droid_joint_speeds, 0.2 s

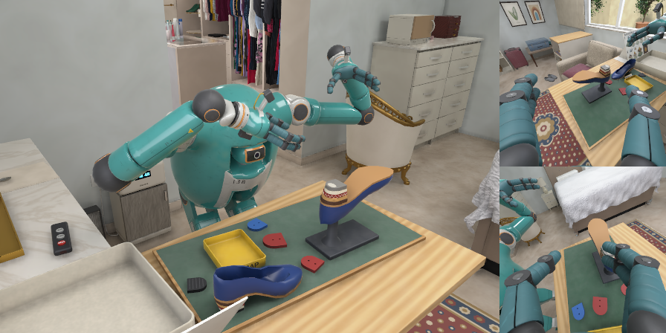R joints 87 76 -19 110 128 -64 80, 469 -91 339, 10 90 -42, 95 -20 -22, 62, tips 0 -42 146, 12 37 147, -12 37 147. L joints 34 78 78 143 -70 88 -61, 322 277 380, 83 -48 -29, -52 -85 -10, 126, tips 0 75 145, 12 -74 147, -12 -74 147. Torso joints 369. Base. Camera 1179 -671 665, -76 49 -41, 54 84 0

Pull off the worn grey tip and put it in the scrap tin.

[1.03, -0.88, -0.90, -0.84, -0.41, -0.87, -0.10, 0.59, 0.000, 0.016, -0.007, 0.000, -0.033, -0.007, 0.000, -0.033, -0.007, 0.00, 0.00, 0.01, 0.01, 0.01, 0.00, 0.01, 0.00, 0.000, 0.000, 0.000, 0.000, 0.000, 0.000, 0.000, 0.000, 0.000, 0.003, 0.000, 0.000, 0.00]
